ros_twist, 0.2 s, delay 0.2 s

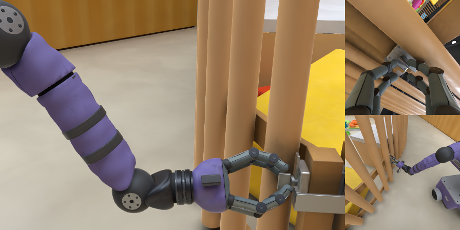R 354 668 368, 73 68 9, -51 46 73, 20, tips 18 -18 147, 18 18 146, -18 18 146, -18 -18 146. Camera 618 126 717, -64 67 -37, 72 69 0

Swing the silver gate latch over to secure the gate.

twist: {linear: {x: 0.000, y: 0.000, z: 0.000}, angular: {x: 0.00, y: 0.00, z: 0.00}}
gripper: {position: 0.011}
thumb: {thumb_x: 0.000, thumb_y: 0.026, thumb_z: 0.000}
index: {index_x: 0.000, index_y: -0.026, index_z: -0.001}
middle: {middle_x: 0.000, middle_y: -0.027, middle_z: -0.001}
ring: {ring_x: 0.000, ring_y: 0.027, ring_z: -0.001}
